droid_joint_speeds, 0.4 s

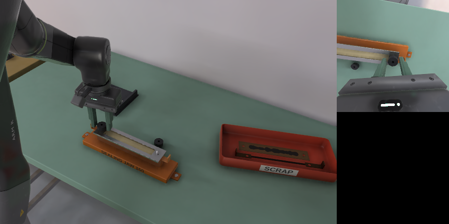R joints 33 28 98 0 54 10, 380 -286 80, 0 0 -100, 68 73 0, 35. Torso joints 373. Camera -251 -117 666, 66 -40 -64, -48 -88 6

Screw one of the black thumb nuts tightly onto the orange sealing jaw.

[0.00, 0.00, 0.00, 0.01, 0.01, -2.03, 0.68, 0.000]
